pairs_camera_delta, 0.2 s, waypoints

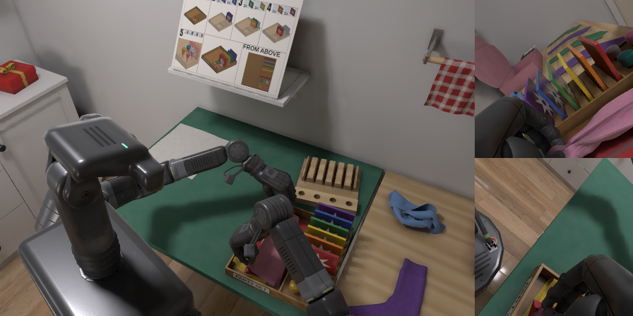R 35 278 1008, 24 79 56, -85 -10 52, 0, tips 15 45 122, 22 56 125, 4 54 125, -12 49 122, -28 52 109. L 139 147 1147, 30 80 52, -83 -5 55, 0, tips 16 -45 122, 22 -58 125, 4 -57 125, -12 -53 121, -28 -56 110. Base. Camera 956, -3 -74 -67

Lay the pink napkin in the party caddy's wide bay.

R: position x=-6 y=+3 z=+6 rotation rx=-0.3 ry=+0.4 rz=-0.5 thumb thumb_x=+2 thumb_y=+15 thumb_z=-7 index index_x=-1 index_y=-12 index_z=-5 middle middle_x=+1 middle_y=-5 middle_z=-2 ring ring_x=+0 ring_y=+0 ring_z=+0 little little_x=+0 little_y=+0 little_z=+0 | L: position x=-6 y=+2 z=+7 rotation rx=-0.1 ry=+0.5 rz=-0.5 thumb thumb_x=+2 thumb_y=-13 thumb_z=-6 index index_x=-1 index_y=+11 index_z=-4 middle middle_x=+0 middle_y=+3 middle_z=-1 little little_x=+0 little_y=+0 little_z=+0 | base forward=+0 left=+0 turn_left=+0.0
